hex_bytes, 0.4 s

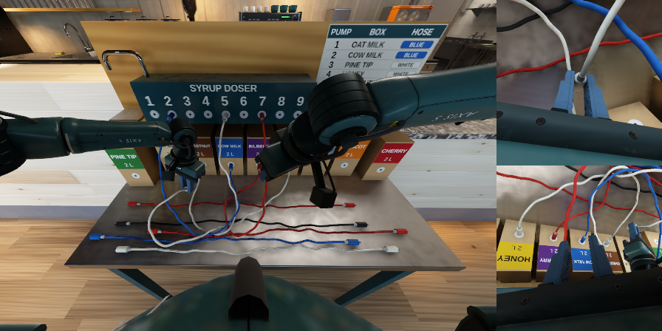R 50 259 268, -25 87 42, -85 0 -52, 26. L -204 422 368, -17 98 -1, -90 -15 41, 15. Base. Head 0 41. Camera 1303, 0 66 75, 100 0 0

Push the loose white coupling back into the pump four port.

800800800800800800C2F8267294A381D55B61CFFF800800800800800
